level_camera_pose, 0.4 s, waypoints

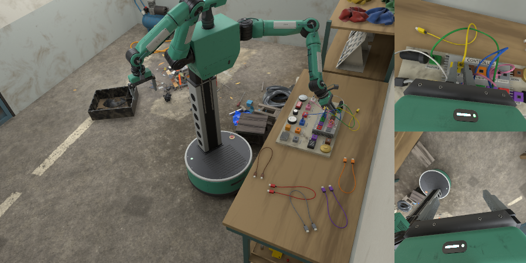R -390 962 1352, 0 100 0, -85 0 -52, 110. L 692 1377 1546, 54 79 -30, -48 0 -88, 15. Base. Camera 1471, -8 68 73, 99 12 0
R402740588500600500415500448110 L673844636554579470452500412015 B500500500

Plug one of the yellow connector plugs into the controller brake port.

L674845642554579470452500412000
